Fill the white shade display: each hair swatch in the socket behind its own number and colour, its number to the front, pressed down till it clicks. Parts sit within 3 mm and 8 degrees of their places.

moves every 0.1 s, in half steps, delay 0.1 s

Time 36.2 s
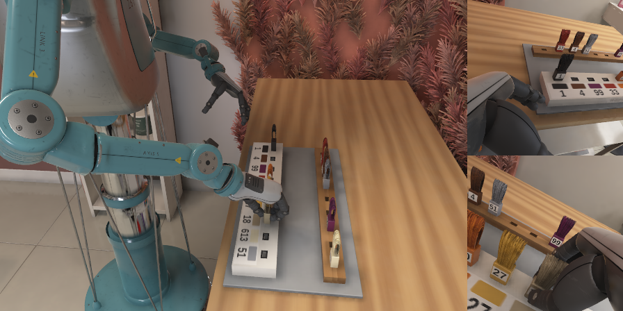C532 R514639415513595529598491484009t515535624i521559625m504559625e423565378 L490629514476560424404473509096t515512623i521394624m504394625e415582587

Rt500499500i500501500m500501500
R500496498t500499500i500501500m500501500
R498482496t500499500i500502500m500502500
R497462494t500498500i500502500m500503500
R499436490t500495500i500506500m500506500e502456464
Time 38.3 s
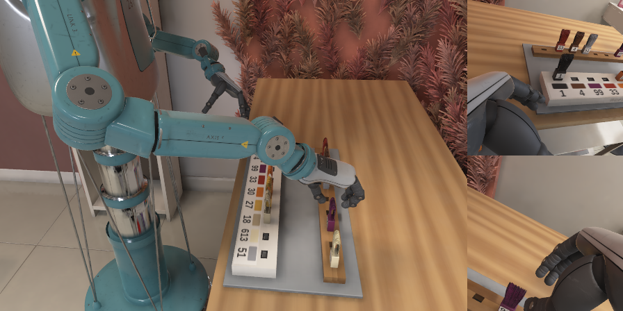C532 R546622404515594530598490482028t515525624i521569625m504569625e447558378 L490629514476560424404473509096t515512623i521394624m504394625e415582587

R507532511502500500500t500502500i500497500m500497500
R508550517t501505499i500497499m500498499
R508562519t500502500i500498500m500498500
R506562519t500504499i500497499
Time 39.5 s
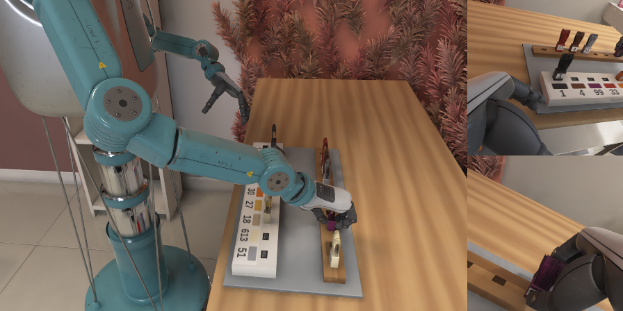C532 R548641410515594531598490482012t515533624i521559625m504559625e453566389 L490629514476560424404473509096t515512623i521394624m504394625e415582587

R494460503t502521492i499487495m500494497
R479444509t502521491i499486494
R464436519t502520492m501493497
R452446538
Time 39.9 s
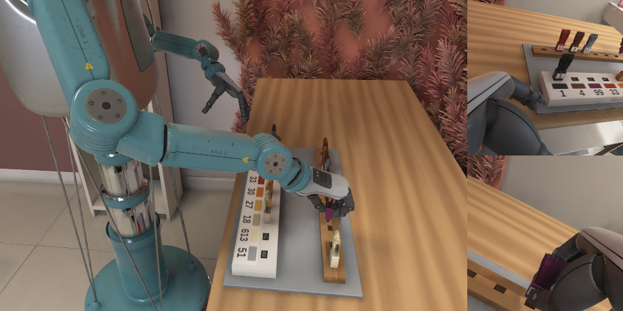C532 R544630412515594531598490482009t515535623i520558625m504559625e446565383 L490629514476560424404473509096t515512623i521394624m504394625e415582587

R449462559500500502500i500486495
R458476582
R474486596e490532531
R485492605e504538546
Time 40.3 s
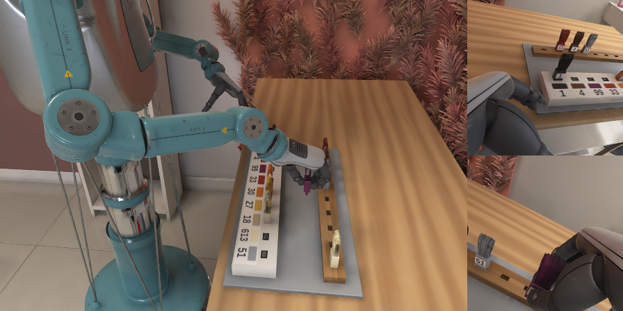C532 R535624428515594531598491482009t515535623i521558625m505559625e439569386 L490629514476560424404473509096t515512623i521394624m504394625e415582587

R493496606e511540557
R493498608
R489502604500500502500
R475506594
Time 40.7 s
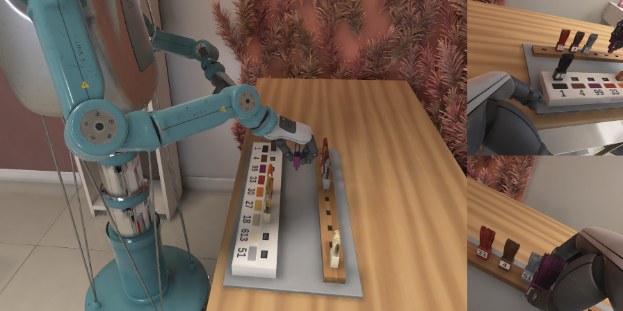C532 R533624451514594531598491482009t515535623i521558625m505559625e441578399 L490629514476560424404473509096t515512623i521394624m504394625e415582587

R461514579
R450528554
R450538534
R466542516
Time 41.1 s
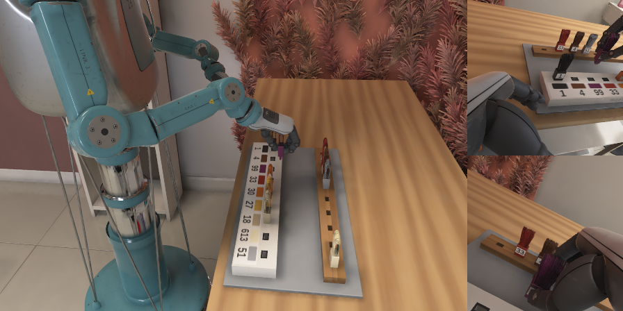C532 R523629464514594531598492482009t515535623i521558625m505559625e435583408 L490629514476560424404473509096t515512623i521394624m504394625e415582587

R485536506
R494520501
hold
hold
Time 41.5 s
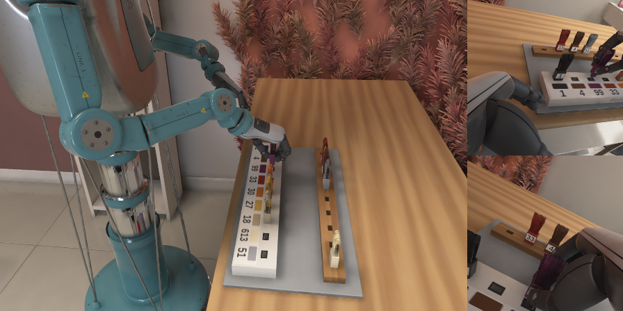C532 R521634464514594531598492482009t515535623i521558625m505559625e433584409 L490629514476560424404473509096t515512623i521394624m504394625e415582587

hold
R500504500
R498508500502498498500
R498514500501498496500
R500518498
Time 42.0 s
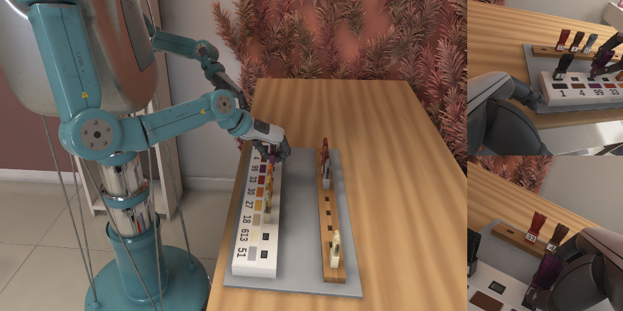C532 R521635465515594532598491483009t515535623i521558625m505559625e432584409 L490629514476560424404473509096t515512623i521394624m504394625e415582587

R500522500e502500502
R500522500
R500524498
R500522500
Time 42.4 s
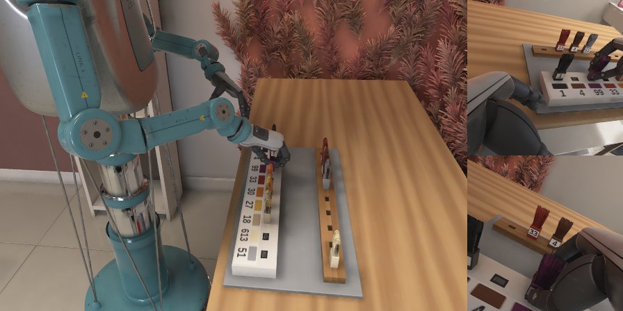C532 R521639465516594532598490483008t515535623i521558625m505559624e432584409 L490629514476560424404473509096t515512623i521394624m504394625e415582587

R498522500
R500518500
R500506500
R500492500
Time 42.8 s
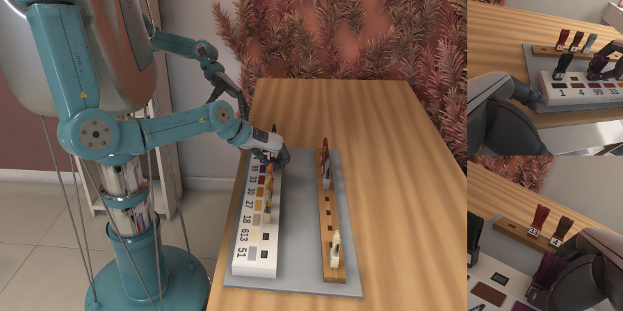C532 R521639464516593532598489483008t516535623i521558625m505559624e432584409 L490629514476560424404474509096t515512623i521394624m504394625e415582587

R500492500
hold
hold
R500496500500500500500t501511497i500493498m500497499
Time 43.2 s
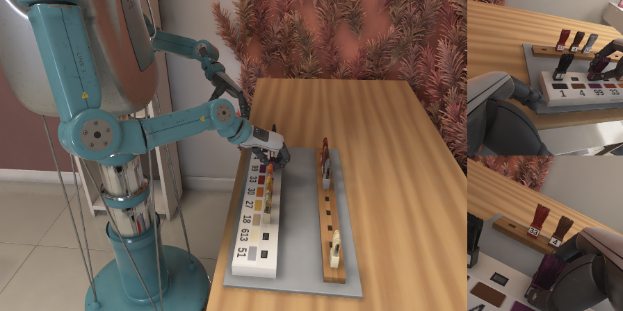C532 R521639464515594531598490483009t516535623i521558625m505559625e432585409 L490629514476560424404473509096t515512623i521394624m504394625e415582587

R500498500t500499500i500499500m500499500
Ri500501500m500501500
R500494500t500499500i500502500m500502500
R500480498t500499500m500502500
R499462492t500498500i500503500m500503500
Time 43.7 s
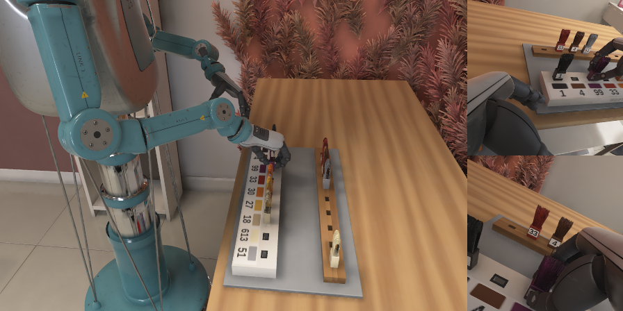C532 R521637464515594532598490483014t515532624i521560625m504561625e432584409 L490629514476560424404473509096t515512623i521394624m504394625e415582587

R497438488t500492500i500508500m500507500
R498422486t500493500
R506426487m500505500e519486472
R519440490e528486478
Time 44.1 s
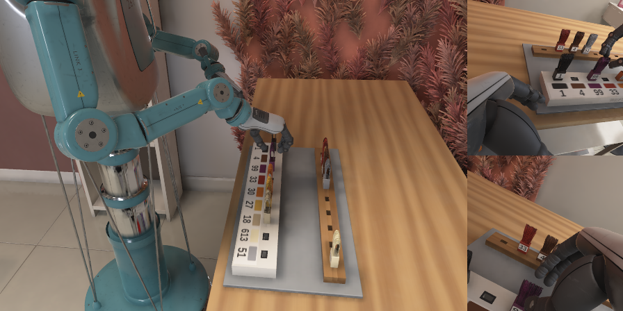C532 R521622462515594531598490483028t515525624i521568625m504568625e433582403 L490629514476560424404473509096t515512623i521394624m504394625e415582587

R541460491
R563476488
R581494484502500502500t500500501
R590506479
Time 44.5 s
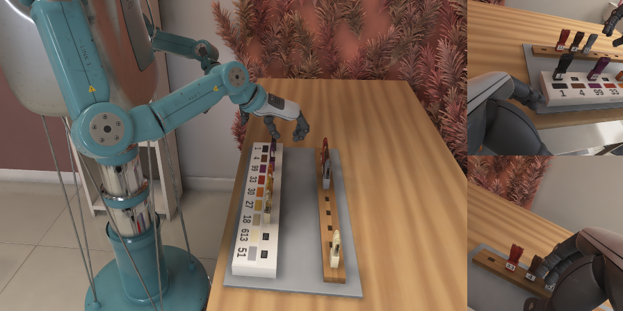C532 R533616459514594532598491483029t515525624i521568625m504569625e444579403 L490629514476560424404473509096t515512623i521394624m504394625e415582587

R588516477
R580522478
R561524484
R539520489
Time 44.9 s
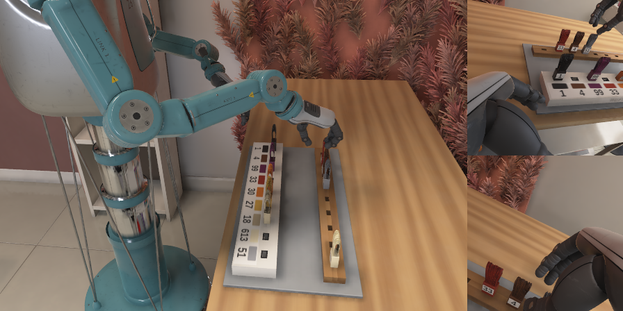C532 R550621455514594532598491483029t515525625i521568625m504569625e456576407 L490629514476560424404473509096t515512623i521394624m504394625e415582587

R517512494
hold
hold
R500500500502502500500
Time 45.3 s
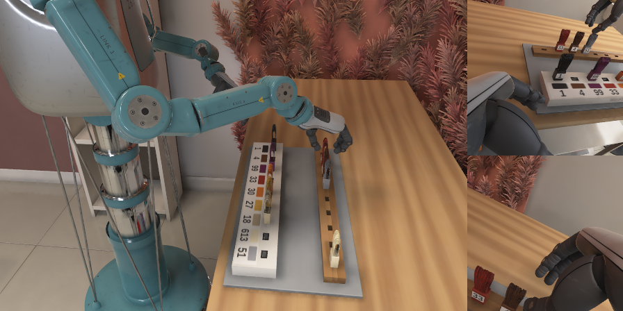C532 R553622454514594532598491483029t515525625i521568625m504569625e457576408 L490629514476560424404473509096t515512623i521394624m504394625e415582587

R500500500
R500500500500500500500
R500502500
R503514506
R507532511t500503500i500497500m500498500
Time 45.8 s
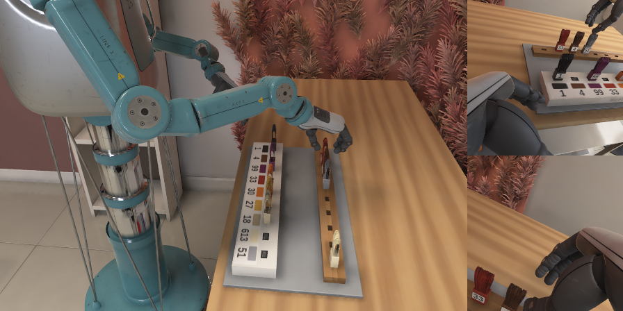C532 R553622454514593533598491482029t515525625i521568625m504569625e457576409 L490629514476560424404473509096t515512623i521394624m504394625e415582587

R510550517t500504499i500498499m500499500
R509564521t501510498i499494499m500498500
R504562520t500501500i500499500m499500500
R502552516t500504499i500497500m500499500
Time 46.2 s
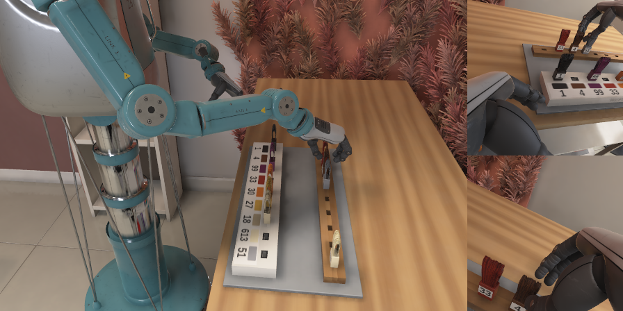C532 R554634458514593533598491482020t516531624i521564625m504567625e459577416 L490629514476560424404473509096t515512623i521394624m504394625e415582587

R501536510t499498501i500500501m500498501
R501524506t500502500i500496500m500496500
R500512504t500502501i500496500m500495500
Rt500504500i500495500m500494500
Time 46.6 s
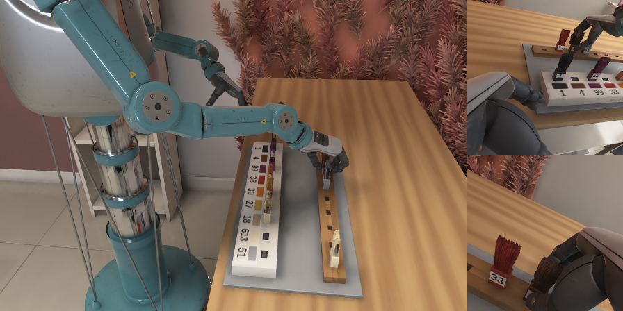C532 R555641460514593533598491482017t515531624i521562625m504564625e460578420 L490629514476560424404473509096t515512623i521394624m504394625e415582587

Rt500504500m500495500
R500498498t500505498i500497499m500499499
R498480498t501513496i499492497m500497498e500498484
R494460501t502521492i499487494m500495497
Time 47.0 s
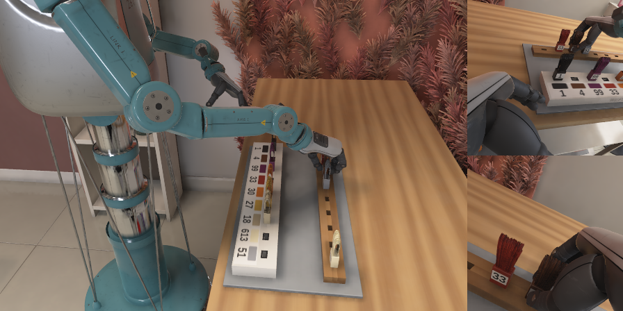C532 R555641460514593533598491482011t515534624i521559625m504561625e460578419 L490629514476560424404473509096t515512623i521394624m504394625e415582587

R479446507t503521492i499486494m500494497
R459444513t503521492i500485494m500493497
R437454530
R423470546500500502500
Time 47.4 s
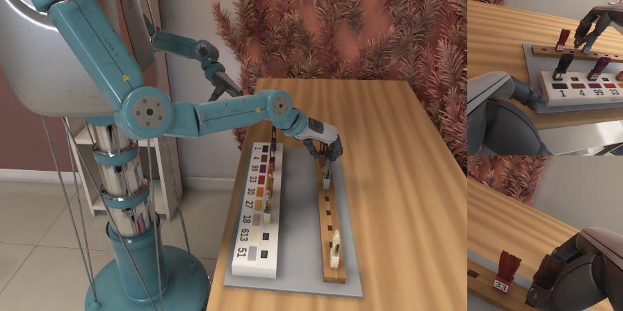C532 R548629462515593533598491482009t515535624i522558625m504560624e452580414 L490629514476560424404473509096t515512623i521394624m504394625e415582587

R417488559i498486495
R419500562
R425514549500498502500e453518514
R433526532e456512505
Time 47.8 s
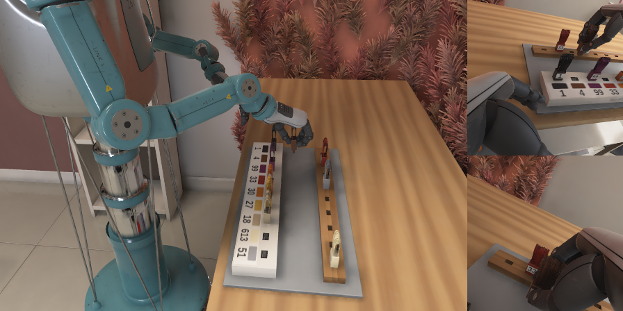C532 R531627474514593533598492482009t515535624i521558625m504560624e441585417 L490629514476560424404473509096t515512623i521394624m504394625e415582587

R455532514500500502500
R478530505
R494520503
hold
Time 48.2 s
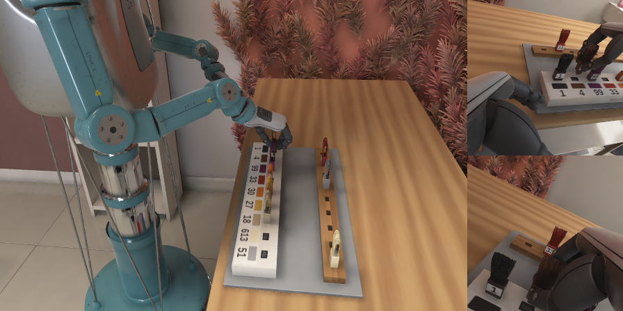C532 R523633477513594533598493482009t515535624i521558625m504560624e436586418 L490629514476560424404473509096t515512623i521394624m504394625e415582587

hold
hold
R500502500504500501500
R500506500506498501500
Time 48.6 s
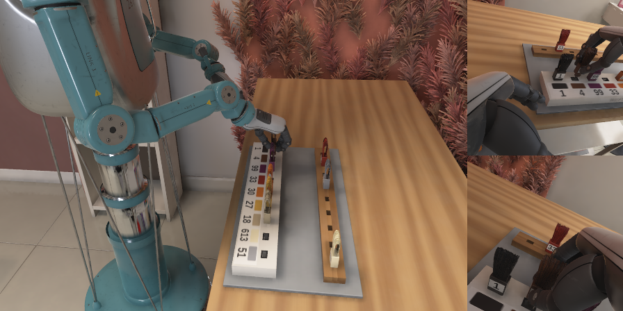C532 R523634477513593534598493482009t515535624i521558625m504560624e436586418 L490629514476560424404473509096t515512623i521394624m504394625e415582587

R498514500504498501500
R498520500
R500522500
R500522500m501495498
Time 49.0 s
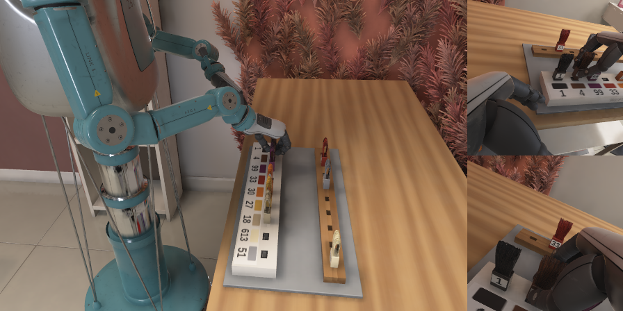C532 R523638477512593536598494483009t515535624i521558625m504560624e436586418 L490629514476560424404473509096t515512623i521394624m504394625e415582587

R500524500
R498524500
R498524498
R498520498
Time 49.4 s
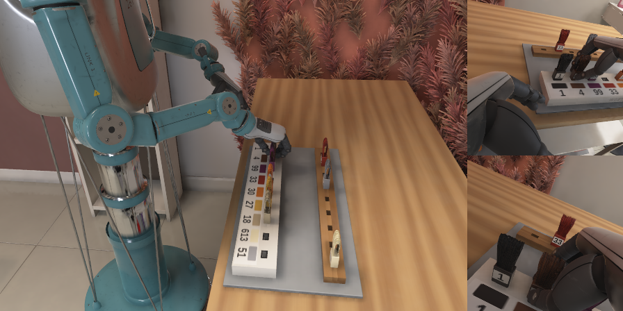C532 R523639477513592537598493483008t516535624i521558625m504559624e436586419 L490629514476560424404474509096t515512623i521394624m504394625e415582587

R500506498
R500494498
R500494500
hold
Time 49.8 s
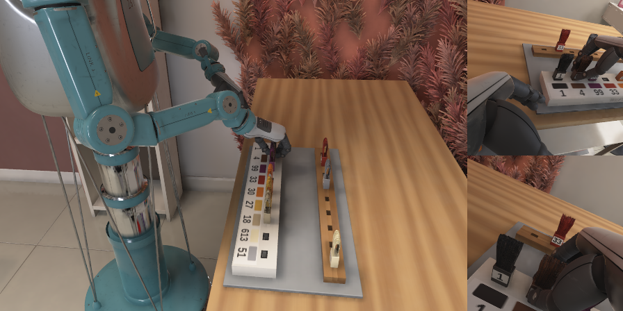C532 R523639477511593536598494483009t515535624i521558625m504560624e436587419 L490629514476560424404473509096t515512623i521394624m504394625e415582587

Rm500494497
hold
Rt502516494i500489496m500495498
R500498500t501506499i500496499m500498500
R500500500t500499500i500501500m500501500
Rt500499500i499501500m500502500
R500496500t500499500i500502500m500502500
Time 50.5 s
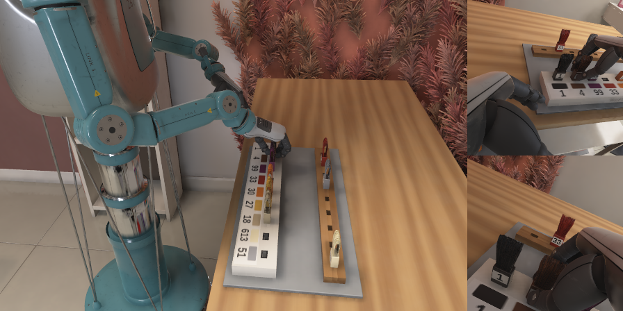C532 R523639477512593536598494483012t515533624i521560626m504561625e436587419 L490629514476560424404473509096t515512623i521394624m504394625e415582587

R500480496t500498500i500502500m500503500
R499462492t500494500i500506500m500506500
R499438488t500491500i500508500m500506500e505494473
R498422486t500494500e510490470
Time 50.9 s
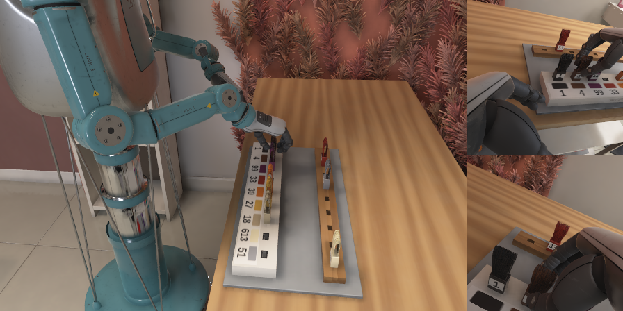C532 R523630476512593536598494483023t515528624i521566625m504567625e436586416 L490629514476560424404473509096t515512623i521394624m504394625e415582587

R507426489500500500500e515490478
R517440492500500498500e523492489
R539460491498500498500
R563478486m500501500
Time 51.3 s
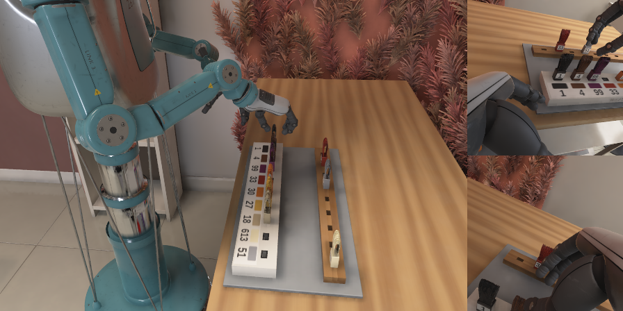C532 R527617473513593535598493483029t515525624i521569626m504568625e441584413 L490629514476560424404473509096t515512623i521394624m504394625e415582587

R582492482498500498500
R590504479
R586516479498500498500
R578524478498502498500
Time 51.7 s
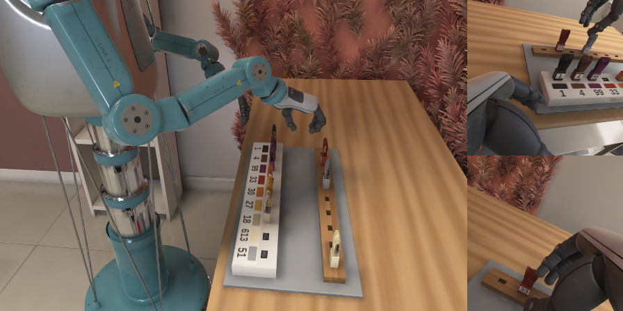C532 R545618469513593534598492483029t515525624i521569626m504569625e454580415 L490629514476560424404473509096t515512623i521394624m504394625e415582587

R558524483498502498500
R539518489
R517512494498500498500
R506504497
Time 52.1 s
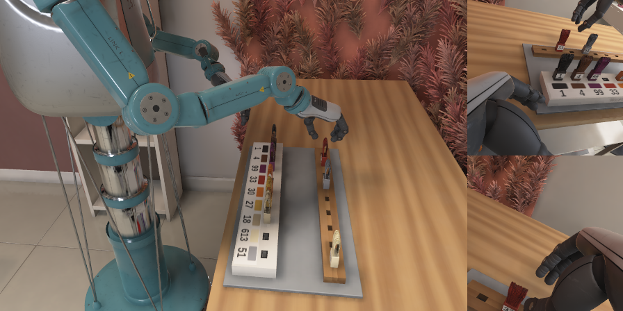C532 R554622466514594532598491483029t515525624i521569626m504569625e460578418 L490629514476560424404473509096t515512623i521394624m504394625e415582587

hold
hold
R503516506
R507534511t500503500i500497500m500498500
R508552517t501504499m500499500
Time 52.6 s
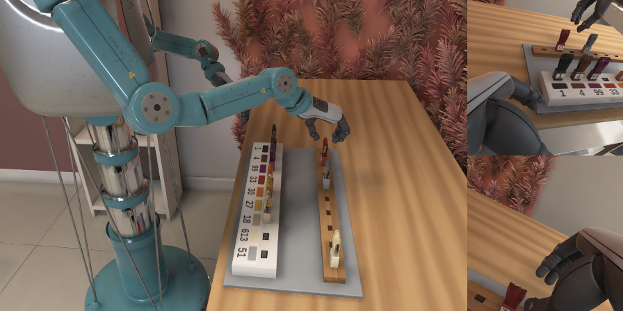C532 R555624467514594532598491482029t515525624i521569626m504569625e460578420 L490629514476560424404473509096t515512623i521394624m504394625e415582587

R508562519t501511497i500493498m500497499
R506560519t500501500i500499500m500500501
R504552516t500505499i500496499m500498500
R501538512t500496502i500501501m500499501
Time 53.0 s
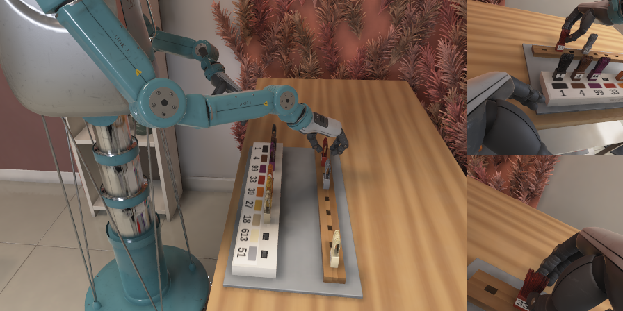C532 R556637471514594532598491483020t515531623i521564625m504567625e462578428 L490629514476560424404473509096t515512623i521394624m504394625e415582587

R501526506t500501501i500497500m500495500
R500512502t500501501i500497501m500495500
Rt500504500i500496500m500495500
Rt500504500i500496500m500495500
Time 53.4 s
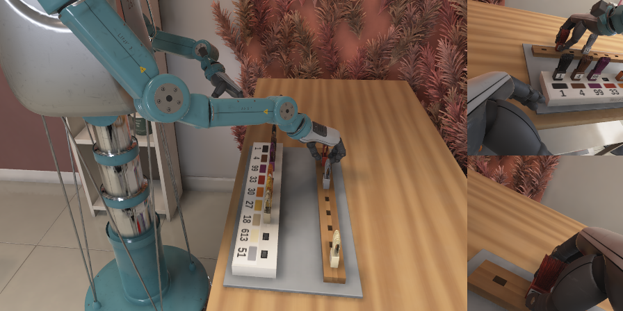C532 R557641472515594532598491483015t515532624i521561626m504562625e463578430 L490629514476560424404473509096t515512623i521394624m504394625e415582587

R500498500t500506498i500496498m500498499
R498480500t501514496i500491497m500496498e498500486
R494460499t502522492i500487495m500494497e491502475
R477446497t502521492i499487495e478510466
